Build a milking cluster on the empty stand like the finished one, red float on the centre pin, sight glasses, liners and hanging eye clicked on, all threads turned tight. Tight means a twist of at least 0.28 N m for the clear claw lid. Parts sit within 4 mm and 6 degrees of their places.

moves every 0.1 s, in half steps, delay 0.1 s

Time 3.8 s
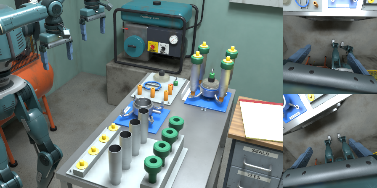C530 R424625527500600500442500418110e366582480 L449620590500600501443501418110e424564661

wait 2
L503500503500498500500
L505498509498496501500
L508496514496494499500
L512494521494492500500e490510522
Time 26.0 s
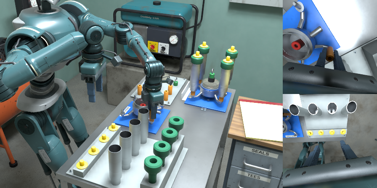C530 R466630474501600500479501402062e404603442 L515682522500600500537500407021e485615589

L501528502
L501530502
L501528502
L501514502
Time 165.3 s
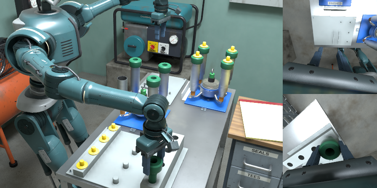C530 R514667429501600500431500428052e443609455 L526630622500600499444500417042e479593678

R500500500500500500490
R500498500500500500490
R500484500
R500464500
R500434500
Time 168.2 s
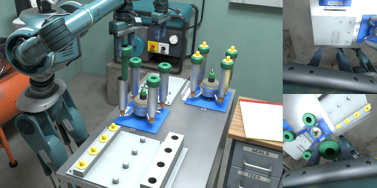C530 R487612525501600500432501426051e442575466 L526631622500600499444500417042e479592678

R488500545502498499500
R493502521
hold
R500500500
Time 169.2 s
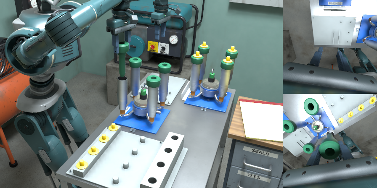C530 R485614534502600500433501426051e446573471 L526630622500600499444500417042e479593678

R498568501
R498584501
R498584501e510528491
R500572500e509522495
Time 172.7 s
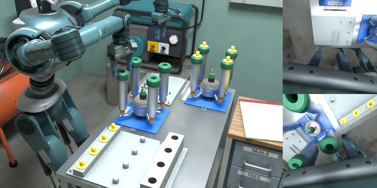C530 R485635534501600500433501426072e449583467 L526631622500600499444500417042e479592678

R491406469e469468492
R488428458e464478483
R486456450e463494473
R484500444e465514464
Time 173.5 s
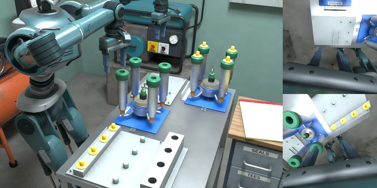C530 R479627516501600500432501426072e436583457 L526630622500600499444500417042e479592678

R493602475e482544474
R493604481e488542481
R494604487502500499500e494542487
R495604491e499544490
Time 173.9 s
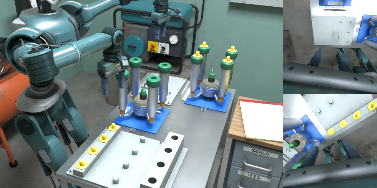C530 R478649511501600500432500426072e432592451 L526630622500600499444500417042e479593678

R498606492e505542494
R498600494e508538498
R497590497500500500500e511536501
R498572499e508528500
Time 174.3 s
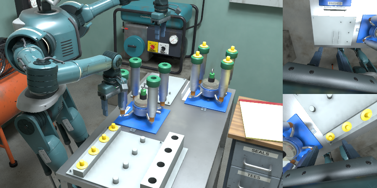C530 R477668509501600500432501426072e433601450 L526630622500600499444500417042e479592678

R500556500
R500532500
R500512500
hold
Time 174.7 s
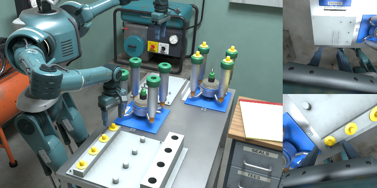C530 R477680509501600500432501426072e434606450 L526630622500600499444500417042e479593678

R500500500
R500502500500500500462
R500512500
R502524499
R502534499
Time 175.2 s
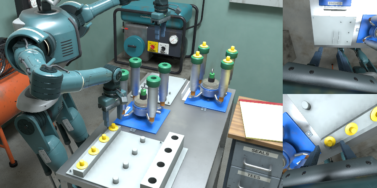C530 R477682509501600500432501426056e435606450 L526630622500600499444500417042e479593678

R500534500
R500524500
hold
hold
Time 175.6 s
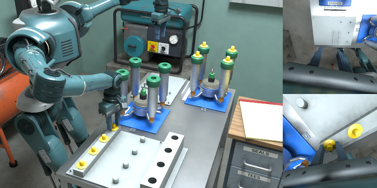C530 R477687509501600500432501426034e436609451 L526630622500600499444500417042e479593678

hold
R500500500500500500466
hold
hold
hold
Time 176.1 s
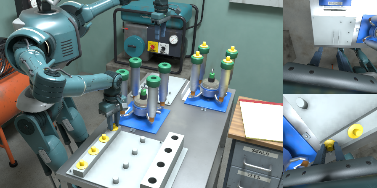C530 R477687509501600500432501426021e436609451 L526630622500600499444500417042e479593678

hold
hold
R500494500
R500478500
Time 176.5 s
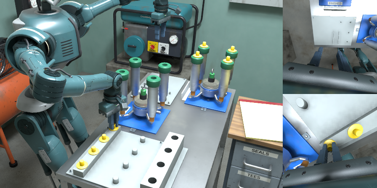C530 R477687509501600500432501426014e436609451 L526630622500600499444500417042e479593678

R500452500
R500422500
R502400501e487452500
R506388505
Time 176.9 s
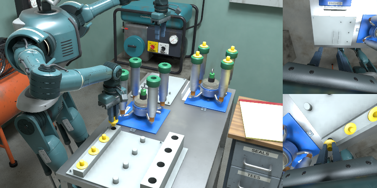C530 R477675509501600500432501426014e434606450 L526631622500600499444500417042e479593678

R510388507
R518390513
R526392519
R535396527498502501500
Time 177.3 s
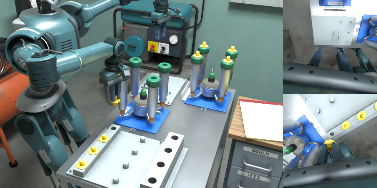C530 R480652511501600500432501426014e433596451 L526630622500600499444500417042e479593678

R544404535e541448542
R555412545e549448553
R563422552e555454561
R572438560e560464570
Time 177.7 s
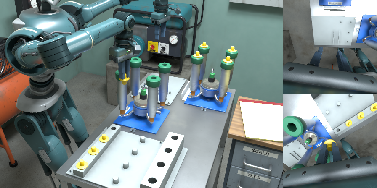C530 R490632519501600500432500427014e441586459 L526630622500600499444500417042e479593678

R577452565e562472578
R582464568e562480584
R587476571e562488590
R588490572e559496597
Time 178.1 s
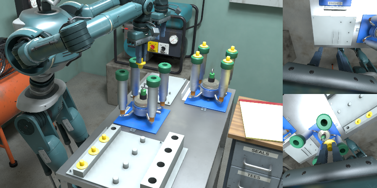C530 R506622533500600500432500427014e454579476 L526630622500600499444500417042e479593678

R588502572e555506603
R587512569e550514606
R578516561
R556518544
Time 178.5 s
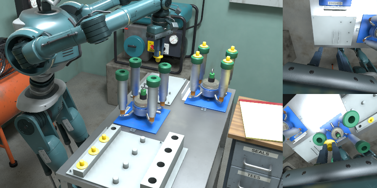C530 R522622546500600500432500427014e466580497 L526631622500600499444500417042e479593678

R534516525
R515510508
R504504501
hold
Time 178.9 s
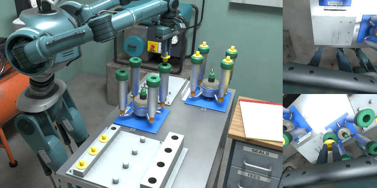C530 R530625552501600500432500427014e470583509 L526630622500600499444500417042e479593678

hold
R500510500
R500518500
R499524498
R499526498
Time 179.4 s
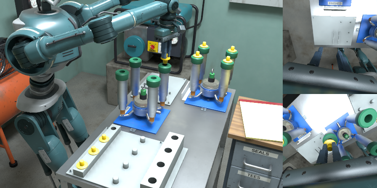C530 R530627552501600500432500427014e470584508 L526630622500600499444500417042e479593678

R500528500
R500528500
R500532500
R502540499
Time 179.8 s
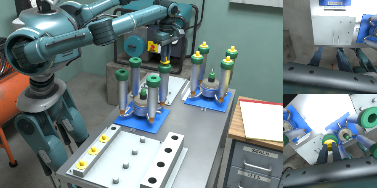C530 R529631553502600500432501427014e471586506 L526630622501600499444500417042e479593678

R502540499
R500536500
R500530500
R502528499
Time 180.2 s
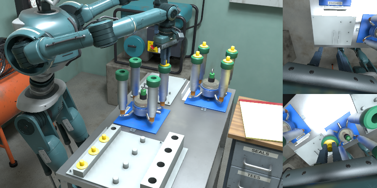C530 R529634553502600500432501427014e471587505 L526630622501600499444500417042e479593678

R502516499
R502504499
R502502499
hold
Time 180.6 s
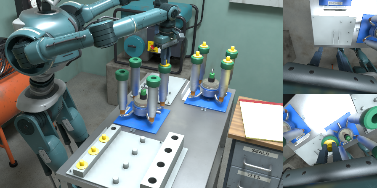C530 R530634552501600500432501427014e471587506 L526631622500600499444500417042e479593678

hold
hold
hold
R500502500500500500520
hold
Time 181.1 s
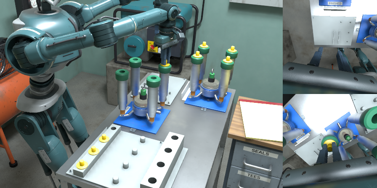C530 R530634552501600500432501427014e471587506 L526630622500600499444500417042e479593678

hold
hold
R500498500
R500484500
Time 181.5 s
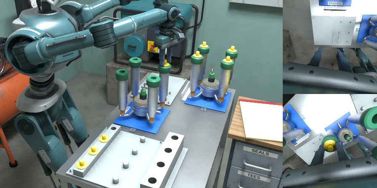C530 R530634552501600500432501427034e471587506 L526630622500600499444500417042e479593678

R497470497
R488460487
R475460472
R455474453500502500500
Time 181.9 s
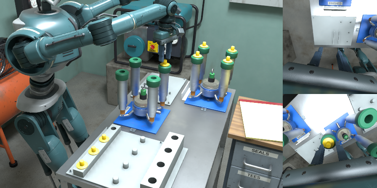C530 R528628551501600500432501427034e470585505 L526631622500600499444500417042e479593678

R440496436
R431518428e458494400
R429530429
R427540429
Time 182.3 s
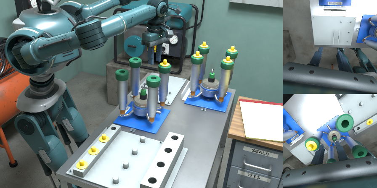C530 R516628538502600500431501427034e463582488 L526630622500600499444499417042e479593678

R432546430
R434550432
R435552434
R435554434
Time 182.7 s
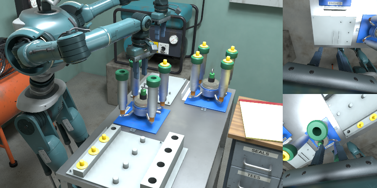C530 R502638524502600500431501427034e453586470 L526630622500600499444499417042e479593678

R435556435e435528435
R438558437e436528444
R438562439501500502500e432534447
R441564440e432538453
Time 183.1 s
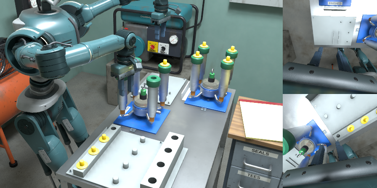C530 R488650510501600500431501427034e439592456 L526630622500600499444499417042e479593678

R443568441
R446570443
R447574447
R453576453
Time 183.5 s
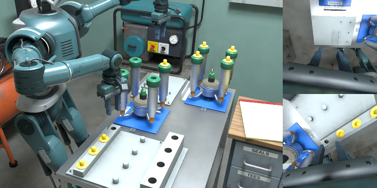C530 R477664498501600500431501428034e425601447 L526630622500600499444499417042e479593678

R462576461
R474564474
R488544487500502500500
R497522497
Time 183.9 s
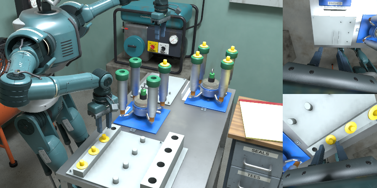C530 R470679491500600500431500428034e414608443 L526630622500600499444500417042e479593678

hold
R500500500
hold
R500502500
R500514500
R499526498
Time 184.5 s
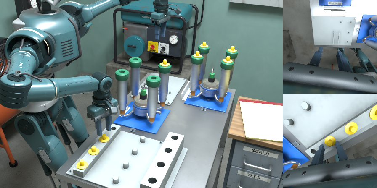C530 R469681491501600500431501428034e414609443 L526630622500600499444500417042e479593678

R499532498e509504504
R500532500e511502503
R500520500
R500508500
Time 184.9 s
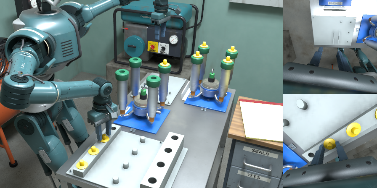C530 R469686491501600500431500428034e415610443 L526631622500600499444500417042e479593678

hold
hold
R500500500500498500466
hold
hold
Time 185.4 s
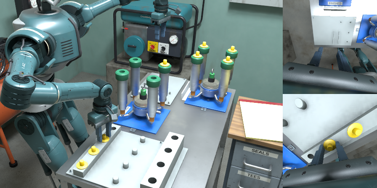C530 R469688491501600500431500428031e416610443 L526631622500600499444500417042e479593678

hold
hold
hold
R501488502
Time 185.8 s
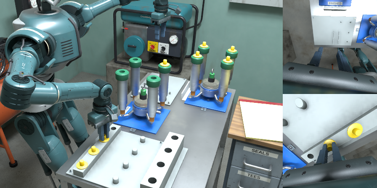C530 R469688491501600500431500427014e416610443 L526631622500600499444500417042e479593678

R501468502
R501442502
R503422503
R505408509
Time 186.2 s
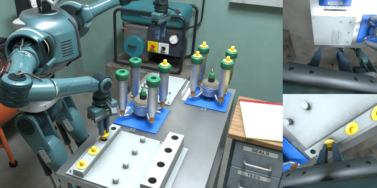C530 R470679491501600500431501427014e414609443 L526631622500600499444500417042e479593678

R506398515
R509394522498500501500e519460509
R511392530e526452511
R515396537
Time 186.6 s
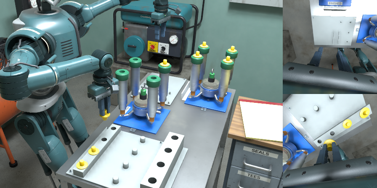C530 R471658495501600499431500428014e415603443 L526630622500600499444500417042e479593678

R518402547
R522410556
R526416567
R531424577500498500500e564440548
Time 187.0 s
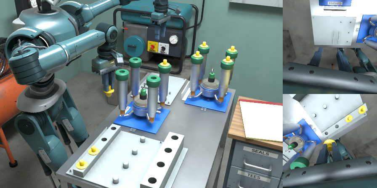C530 R475638505501600499431500428014e424593448 L526631622500600499444500417042e479592678

R533436584e567440558
R534448590e566448564
R536458596e568456570
R537470600502498499500e566462577
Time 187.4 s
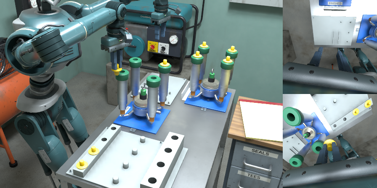C530 R482625523501600499432500427014e438581460 L526631622500600499444500417042e479593678

R538480603
R539492605
R539500605
R540508603502498499500e551490591
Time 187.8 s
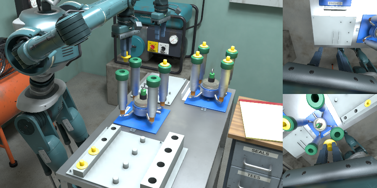C530 R490621545500600499432500426014e452574477 L526630622500600499444500417042e479593678

R537514600
R531518585
R523518558
R513514532
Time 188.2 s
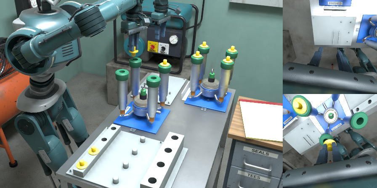C530 R496623562500600500433500426014e462573495 L526631622500600499444500417042e479593678

hold
hold
hold
R501508498
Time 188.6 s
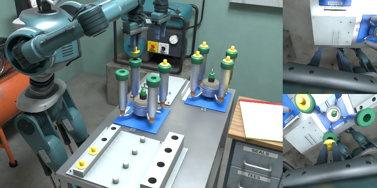C530 R498625566501600500433501426014e464574499 L526630622500600499444500417042e479593678

R503518497498498499500
R501526496
R499528498
R499528498
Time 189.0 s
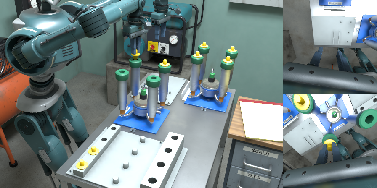C530 R498629566501600499434500425014e464575499 L526631622500600499444500417042e479593678

R500526500
R500532500
R501540498
R501542498
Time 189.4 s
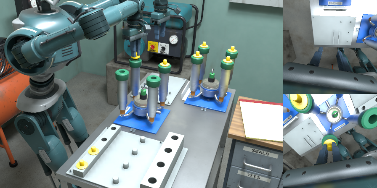C530 R498632566502600500434501425014e465577498 L526630622501600499444500417042e479592678

R499540498
hold
R499526498
R501514498
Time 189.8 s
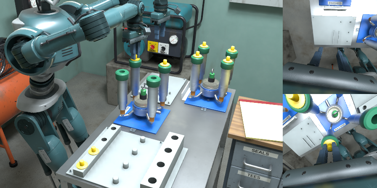C530 R498634566502600500433501425014e466578498 L526630622501600499444500417042e479593678

R501504498
R501500498
hold
hold
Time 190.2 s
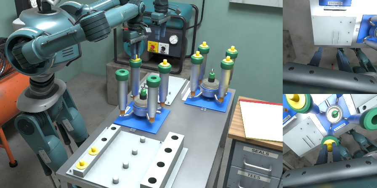C530 R498634566501600500434501425014e465578498 L526631622500600499444500417042e479593678

hold
hold
R500500500500500500520
hold
hold
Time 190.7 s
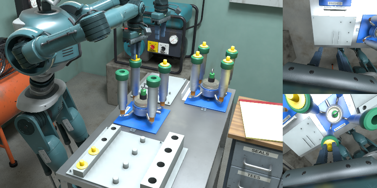C530 R498634566502600500434501425020e465578498 L526630622500600499444500417042e479593678

hold
R500500500
hold
R499492498
R499476498e492482502
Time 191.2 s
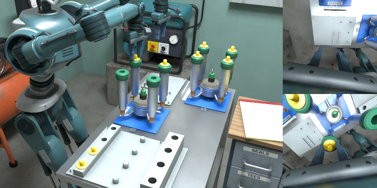C530 R498634566502600500434501425034e465578498 L526630622500600499444500417042e479593678

R497454488
R490438472
R481438449
R472456425
